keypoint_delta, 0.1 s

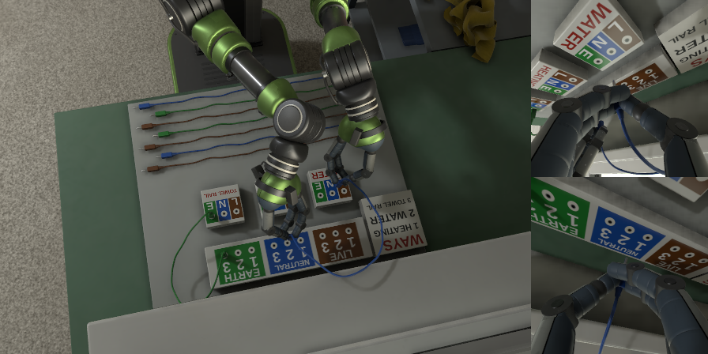R 79 869 141, 20 79 -58, 78 23 58, 0, tips 0 -8 144, 12 -3 142, -12 11 146. L 198 868 256, -19 78 -59, 83 -19 -52, 0, tips 0 8 144, 12 2 142, -12 -11 147. Base. Camera 992, 4 96 28, 100 -4 0

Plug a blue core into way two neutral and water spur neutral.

R502534500500500500500500500t500511495i500497498m500479489 L499535501500500499500500499t500488495i500503498m500520489 B500500500
